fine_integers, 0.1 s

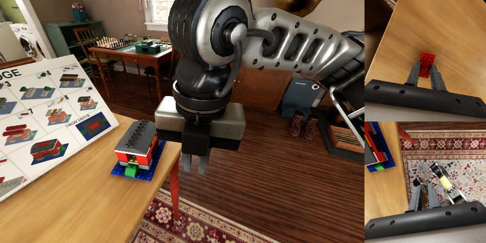R 275 -91 182, -1 1 -100, -46 -89 0, 15. L 122 759 34, 0 0 -100, 95 -31 0, 25. Base. Camera 123 -23 408, 76 -22 -62, -28 -96 0
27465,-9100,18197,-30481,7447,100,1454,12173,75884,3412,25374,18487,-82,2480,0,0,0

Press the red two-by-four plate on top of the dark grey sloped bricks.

27430,-9122,18217,-30477,7454,111,1454,12681,75841,8312,26158,17364,-83,1533,-1,-7,0
